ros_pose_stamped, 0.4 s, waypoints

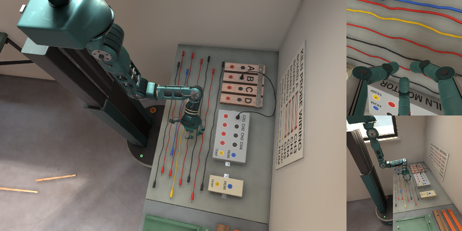R 355 -109 77, 10 -29 -95, 31 92 -24, 23, tips 0 -19 152, 17 10 152, -17 10 152. Base. Camera 482 -411 1247, -20 30 -93, 97 21 -14
pose: {position: {x: 0.3551, y: -0.1095, z: 0.0770}, orientation: {x: 0.148, y: 0.977, z: -0.135, w: 0.074}}
gripper: {position: 0.0227}
thumb: {thumb_x: 0.0000, thumb_y: -0.0194, thumb_z: 0.1524}
index: {index_x: 0.0173, index_y: 0.0100, index_z: 0.1523}
middle: {middle_x: -0.0169, middle_y: 0.0098, middle_z: 0.1524}
base: {forward: 0.0000, left: 0.0000, turn_left: 0.000}

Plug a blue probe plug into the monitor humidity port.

pose: {position: {x: 0.2715, y: -0.1537, z: 0.0555}, orientation: {x: 0.059, y: 0.937, z: -0.344, w: 0.013}}
thumb: {thumb_x: 0.0000, thumb_y: -0.0188, thumb_z: 0.1523}
index: {index_x: 0.0174, index_y: 0.0096, index_z: 0.1530}
middle: {middle_x: -0.0172, middle_y: 0.0105, middle_z: 0.1525}
